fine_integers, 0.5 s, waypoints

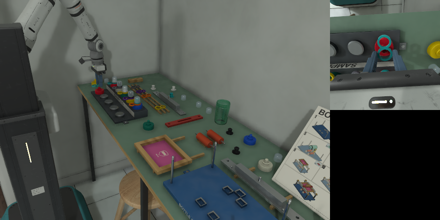R 285 -427 71, 0 -1 -100, 100 3 0, 35. Base. Camera -1136 -23 631, 76 -46 -45, -50 -86 3
28522,-42722,7085,21829,22523,-46,3497,0,0,0

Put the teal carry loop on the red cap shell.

28323,-42542,4725,21938,22418,-47,3059,13,0,1
